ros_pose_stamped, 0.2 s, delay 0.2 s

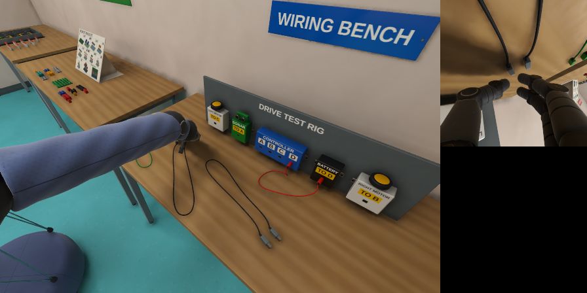R 888 -520 51, 48 59 -65, -51 79 34, 14, tips 0 -19 177, 15 17 178, -15 17 178. Base. Camera 391 -1099 648, 59 45 -67, 59 -80 -1
pose: {position: {x: 0.8878, y: -0.5205, z: 0.0513}, orientation: {x: -0.190, y: 0.887, z: 0.262, w: 0.328}}
gripper: {position: 0.0140}
thumb: {thumb_x: 0.0000, thumb_y: -0.0192, thumb_z: 0.1769}
index: {index_x: 0.0152, index_y: 0.0172, index_z: 0.1781}
middle: {middle_x: -0.0152, middle_y: 0.0174, middle_z: 0.1779}
base: {forward: 0.0000, left: 0.0000, turn_left: 0.000}

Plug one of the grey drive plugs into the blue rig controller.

pose: {position: {x: 0.8887, y: -0.5213, z: 0.0273}, orientation: {x: -0.190, y: 0.887, z: 0.262, w: 0.329}}
gripper: {position: 0.0143}
thumb: {thumb_x: 0.0000, thumb_y: -0.0190, thumb_z: 0.1770}
index: {index_x: 0.0152, index_y: 0.0176, index_z: 0.1783}
middle: {middle_x: -0.0152, middle_y: 0.0181, middle_z: 0.1782}
base: {forward: -0.0001, left: 0.0000, turn_left: 0.000}
